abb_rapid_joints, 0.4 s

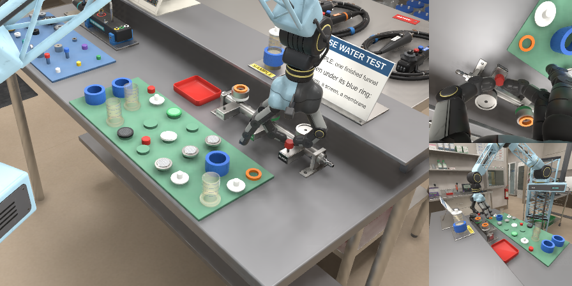R joints 44 52 20 89 -23 43 -109, 702 -380 925, 0 0 -100, -9 100 0, 14, tips 0 -22 158, 30 100 173, 0 16 160, -30 100 173. Torso joints 596. Camera -231 -595 1626, 73 32 -60, 42 -91 4
MoveAbsJ [43.9,52.0,19.9,89.0,-23.2,43.0,-109.2], vmax, fine, tool0;
g_MoveTo 14.0;
Set_thumb [0.0,-21.5,157.9];
Set_index [30.3,99.7,173.4];
Set_middle [0.0,15.8,159.7];
Set_ring [-30.3,100.2,173.5];
Set_torso [596.1];

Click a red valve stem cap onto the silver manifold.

MoveAbsJ [43.8,52.6,19.6,89.3,-23.5,41.9,-109.0], vmax, fine, tool0;
g_MoveTo 0.0;
Set_thumb [0.0,-18.5,156.9];
Set_index [30.3,99.8,173.4];
Set_middle [0.0,12.0,157.8];
Set_ring [-30.3,99.9,173.3];
